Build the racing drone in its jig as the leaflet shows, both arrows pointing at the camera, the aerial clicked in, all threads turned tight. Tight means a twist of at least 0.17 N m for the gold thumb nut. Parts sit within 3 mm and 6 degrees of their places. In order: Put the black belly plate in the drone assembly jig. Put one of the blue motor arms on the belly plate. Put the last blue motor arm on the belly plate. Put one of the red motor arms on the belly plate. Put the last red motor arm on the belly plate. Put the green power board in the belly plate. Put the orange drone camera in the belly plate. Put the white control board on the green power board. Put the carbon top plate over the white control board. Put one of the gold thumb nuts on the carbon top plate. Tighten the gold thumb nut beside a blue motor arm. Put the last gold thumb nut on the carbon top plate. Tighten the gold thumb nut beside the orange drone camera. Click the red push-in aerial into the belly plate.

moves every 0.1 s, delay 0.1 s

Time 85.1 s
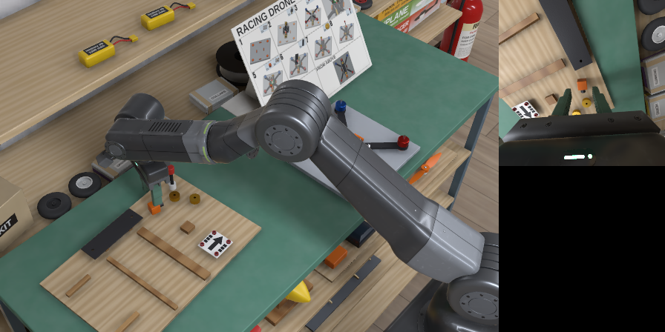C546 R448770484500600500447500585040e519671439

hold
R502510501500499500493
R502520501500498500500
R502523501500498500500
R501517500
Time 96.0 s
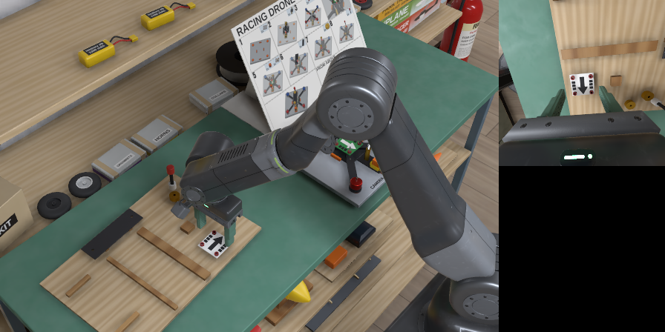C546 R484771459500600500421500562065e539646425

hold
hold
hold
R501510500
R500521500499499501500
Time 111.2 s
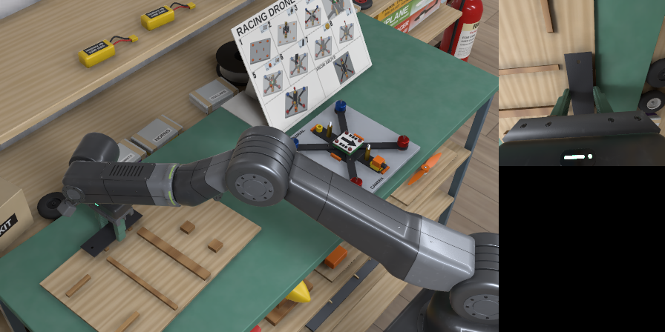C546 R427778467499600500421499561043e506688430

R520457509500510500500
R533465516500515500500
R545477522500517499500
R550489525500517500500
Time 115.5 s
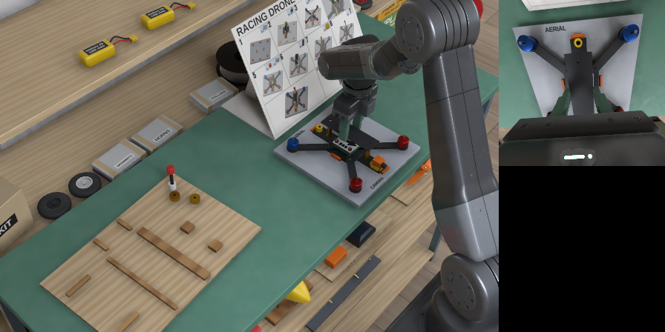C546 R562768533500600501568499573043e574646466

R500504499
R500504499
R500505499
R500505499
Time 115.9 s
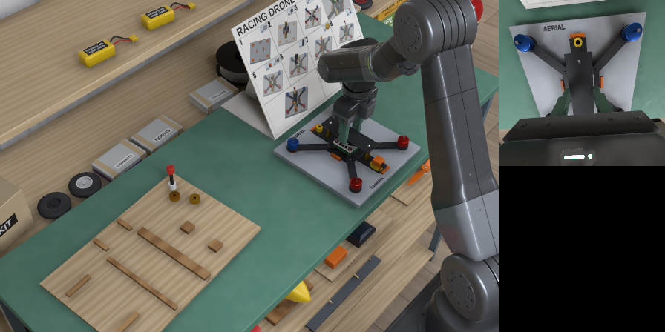C546 R562771533500600501568499573043e574647467

R500504499
R500502498
hold
R500500499
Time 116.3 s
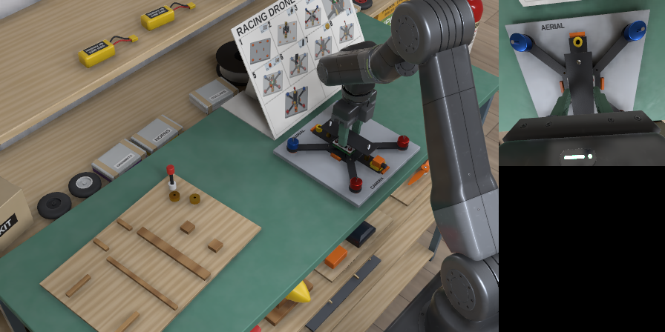C546 R562772533500600501568499573043e573648468

hold
R500499499500500501500
hold
hold
R500500499500500500510
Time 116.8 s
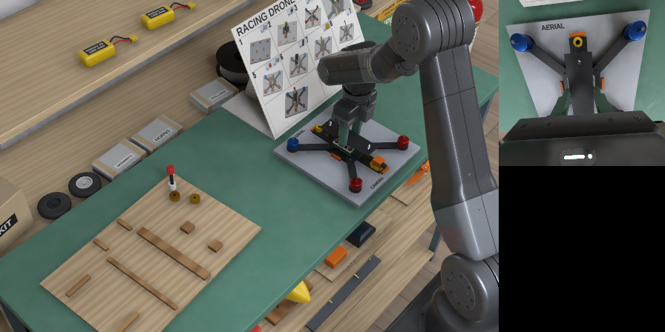C546 R562772533500600500568500573043e574648469

hold
hold
hold
hold
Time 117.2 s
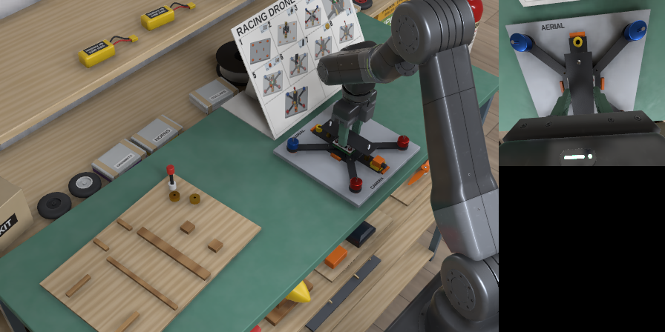C546 R562772533500600500568500573047e573648469

hold
hold
hold
R501486499
R498474498500499500497
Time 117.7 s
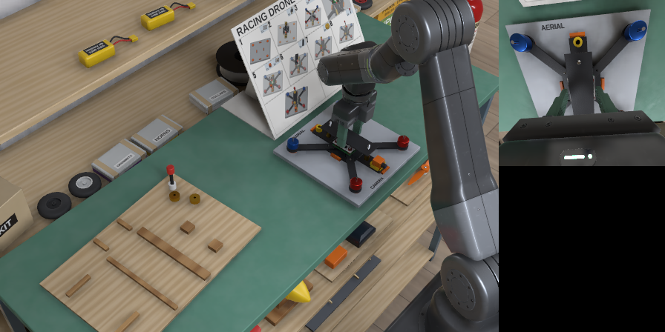C546 R562772533500600500568500573053e573648469

R485471491500494500500
R470477485500488500500
R461485481500485500500
R458492479500483500500
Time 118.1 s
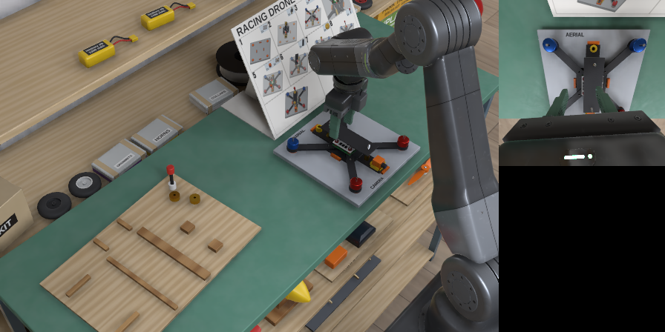C546 R553761529500600500559500581050e573643462

R457497478500482500494
R456498478500482500491
R456499478500483500500
R457500478500483500500
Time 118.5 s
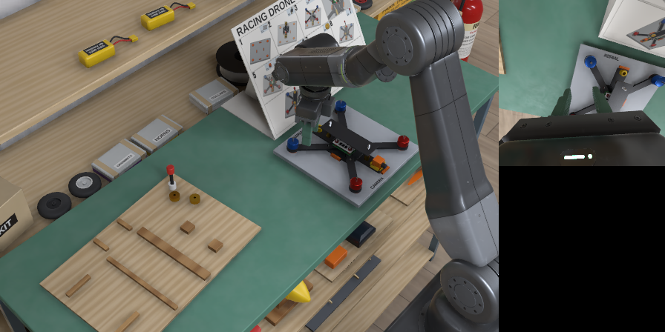C546 R534760521500600500535500594041e565643456

R457500478500482501500
R457499479500482501500
R457499479500482500500
R457499478499482500500
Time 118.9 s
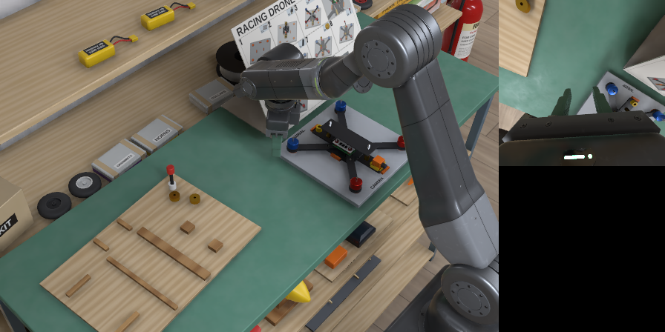C546 R515760512500600501509499600041e556644451

R457499478499483500500
R457499479500483501500
R457500479500482501500
R458501479500482501500
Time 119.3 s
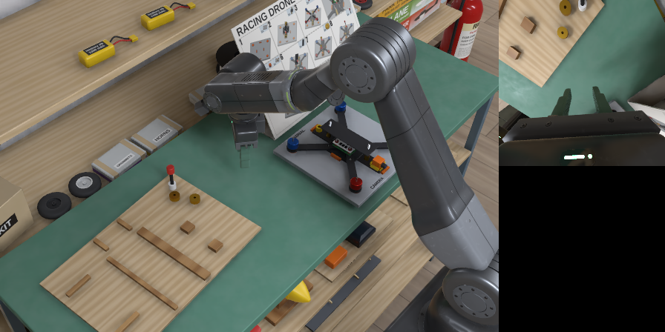C546 R496760503500600500482500598041e547648447

R458503479500483500500
R459506479500483500500
R463513482500484501500
R471519486500486501500
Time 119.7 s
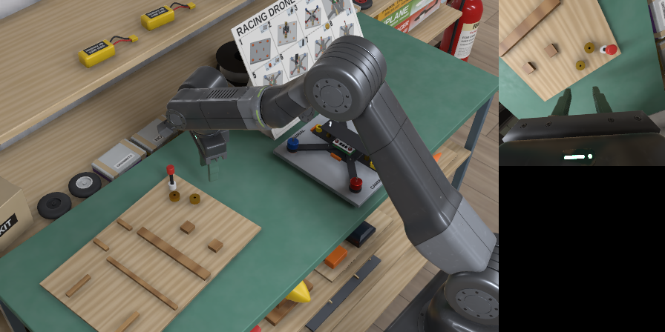C546 R477762494501600500457500590041e537653443

R484522491500491500500
R494521496
R500512499
R501503500500500501500
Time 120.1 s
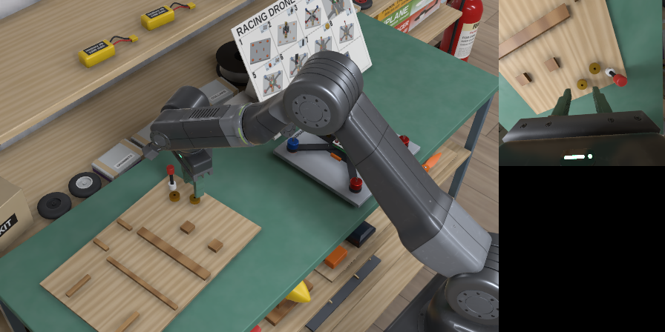C546 R470772491501600500448500585041e530660442

hold
hold
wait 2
R502499501
hold
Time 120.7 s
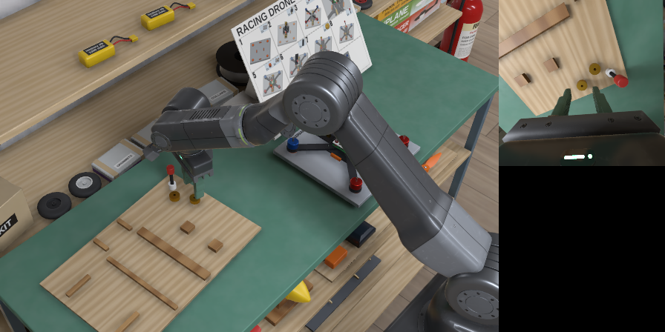C546 R470772491500600500448500585041e529660442

hold
hold
R502511500500500500494
R502521500
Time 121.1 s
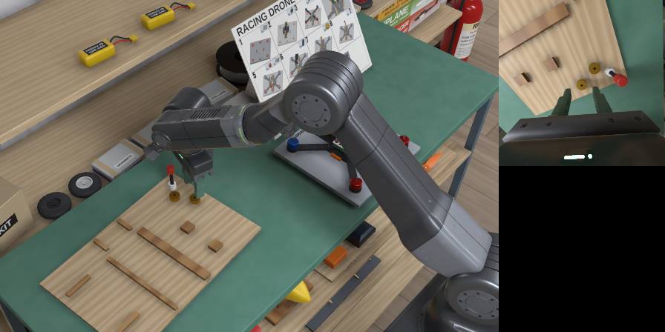C546 R470772491500600500448500585041e529660443

R501524500
R501519499
R501511499
hold
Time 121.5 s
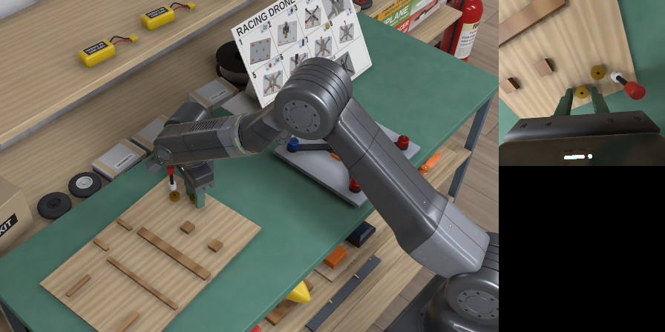C546 R471782491500600500448500585035e526665444

R501499500500500501500
R501498500500500501465
hold
R501499500
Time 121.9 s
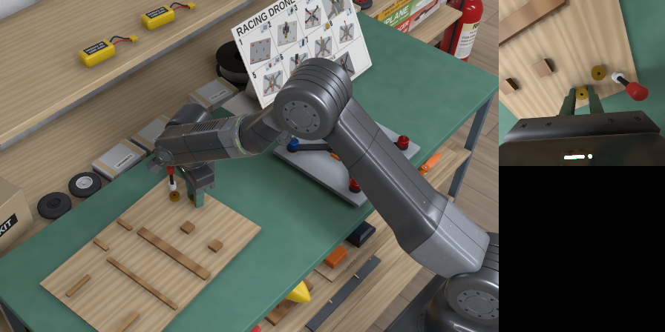C546 R471782491500600500448500585022e526665445

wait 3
R501486500
R502471500500499500500
R507459504500495500500
R514457509500490500500
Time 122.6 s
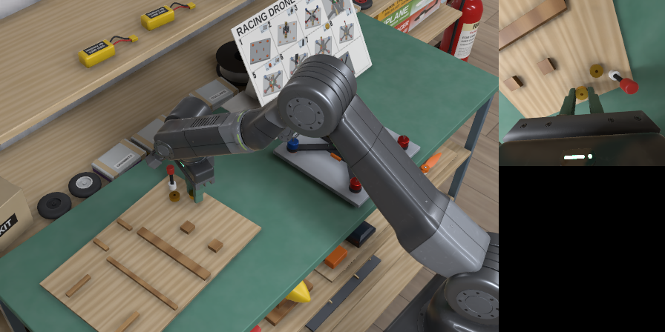C546 R471776491500600500447500585022e528662443

R526463517500487500500
R537474523500485500500
R544486528500484499500
R546494529500484499500
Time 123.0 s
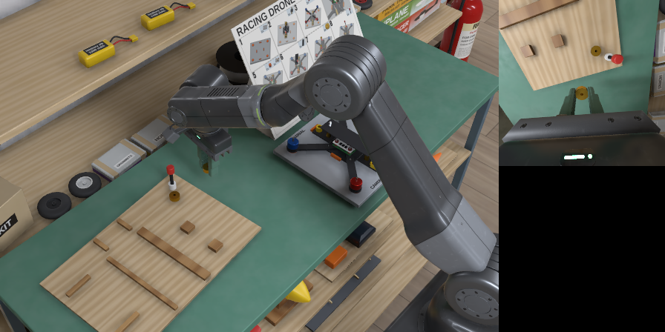C546 R481761498499600500432499574022e539653444

R546498530500484500500
R546499530500483500500
R546499529500483500500
R546499529500484499500
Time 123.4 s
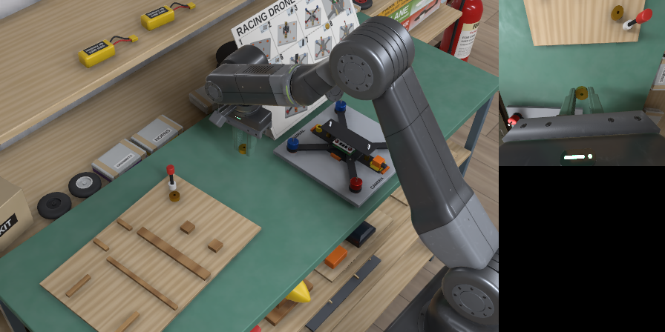C546 R501760511499600500416500555022e548649451

R546499530501484499500
R545499529501484500500
R545499529500484500500
R545499529500483500500
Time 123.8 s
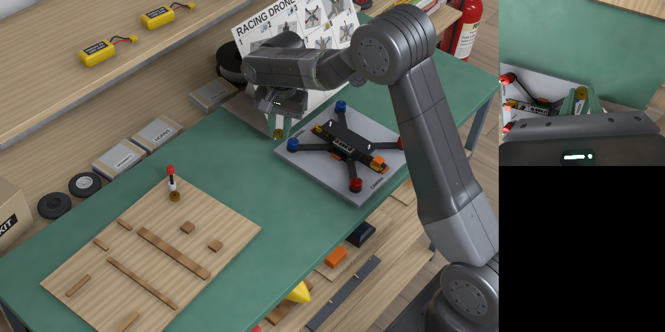C546 R521760524500600500405500533022e557647457

R546500529500483500500
R545500529501484500500
R542501527501486499500
R536503522500489499500
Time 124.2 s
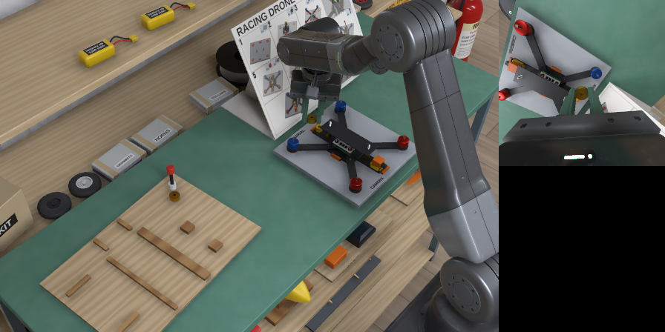C546 R540760537499600499400499508022e566648465

R523510514500493500500
R510515506
R503510500
R501503499
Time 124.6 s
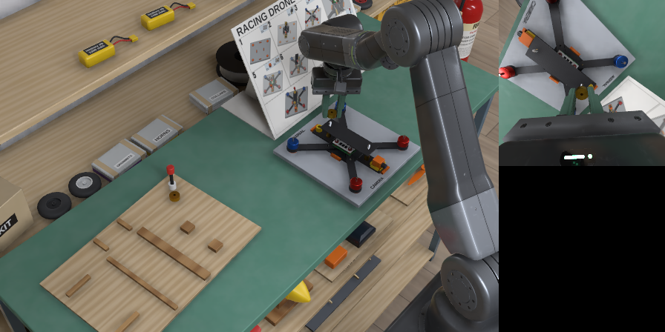C546 R551764544500600499400500497022e570651471

hold
hold
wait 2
R499499498
R499499497
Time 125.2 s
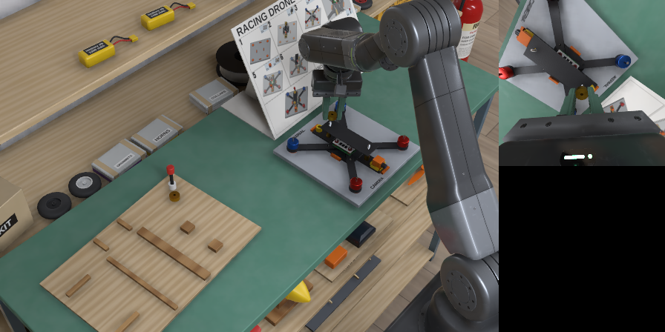C546 R551765544500600499400500497022e570652471

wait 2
R500499499
hold
R500500500
R500502501
R500503500
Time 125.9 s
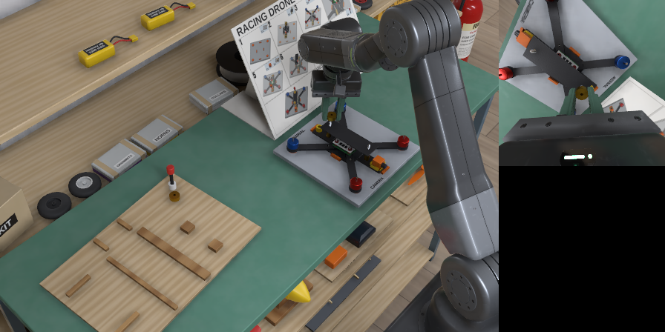C546 R551765544500600499400500497022e569651471

R500503499
R500503499
R500504499
R500504499
